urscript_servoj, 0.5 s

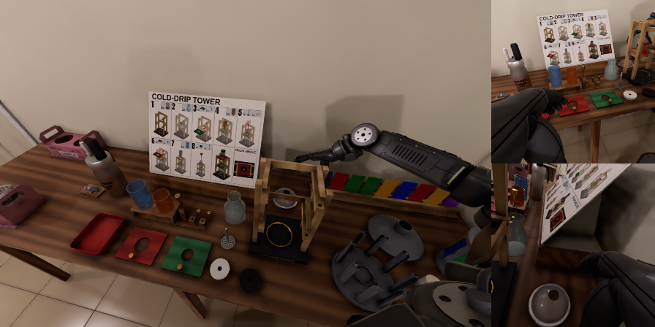R joints 48 78 -54 92 115 -57 -24, 480 -364 149, -18 29 -94, 86 52 0, 81, tips 13 -23 96, 18 101 97, 3 102 98, -11 102 95, -24 98 78. L joints 78 125 -87 122 141 -63 -30, 255 381 233, -22 -53 -82, -92 39 0, 81, tips 13 22 96, 18 -101 97, 4 -101 98, -10 -102 95, -23 -98 78. Torso joints 685. Base. Head -18 42. Camera 131 -26 602, 71 -23 -67, -31 -95 0
servoj([0.8330, 1.3691, -0.9381, 1.6122, 2.0072, -1.0015, -0.4160]) # right
rq_move(0) # right
set_thumb([0.013, -0.023, 0.096]) # right
set_index([0.018, 0.101, 0.097]) # right
set_middle([0.003, 0.102, 0.098]) # right
set_ring([-0.011, 0.102, 0.095]) # right
set_little([-0.024, 0.098, 0.078]) # right
servoj([1.3572, 2.1784, -1.5189, 2.1330, 2.4621, -1.1008, -0.5201]) # left
rq_move(0) # left
set_thumb([0.013, 0.022, 0.096]) # left
set_index([0.018, -0.101, 0.097]) # left
set_middle([0.004, -0.101, 0.098]) # left
set_ring([-0.010, -0.102, 0.095]) # left
set_little([-0.023, -0.098, 0.078]) # left
set_torso([0.685])
set_base([0.000, 0.000, 0.0000])
set_head([-0.3142, 0.7337])

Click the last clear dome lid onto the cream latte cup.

servoj([0.8141, 1.2523, -0.9750, 1.5556, 1.9266, -0.9369, -0.3999]) # right
set_thumb([0.012, -0.023, 0.096]) # right
set_index([0.018, 0.102, 0.096]) # right
set_middle([0.003, 0.101, 0.099]) # right
set_ring([-0.011, 0.102, 0.094]) # right
set_little([-0.023, 0.098, 0.078]) # right
set_index([0.018, -0.102, 0.097]) # left
set_middle([0.004, -0.102, 0.098]) # left
set_ring([-0.010, -0.103, 0.094]) # left
set_little([-0.024, -0.099, 0.076]) # left
